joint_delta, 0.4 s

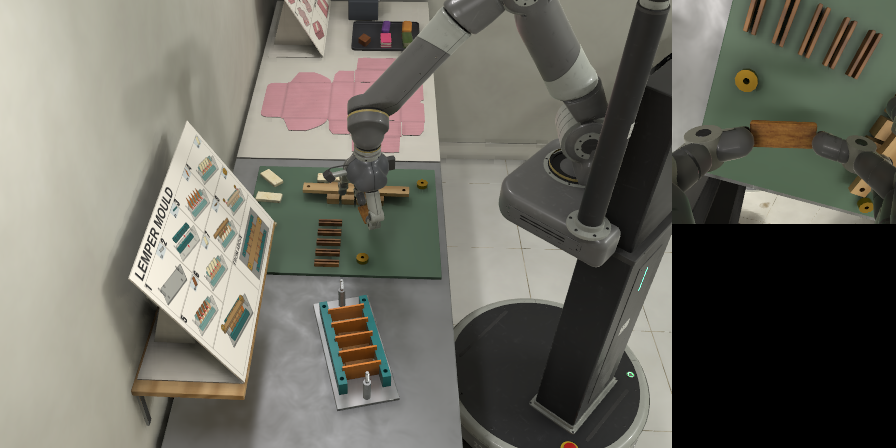R joints -39 24 10 115 -21 48 73, 387 353 125, 2 -2 -100, 87 -50 3, 47, tips 0 -37 160, 30 96 176, 0 34 162, -30 95 176. Torso joints 710. Base. Camera -472 1307 1269, 52 -52 -68, -72 -70 -2

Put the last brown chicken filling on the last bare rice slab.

R472547604440426531220486t500506498m500491496r500500500 B500500500
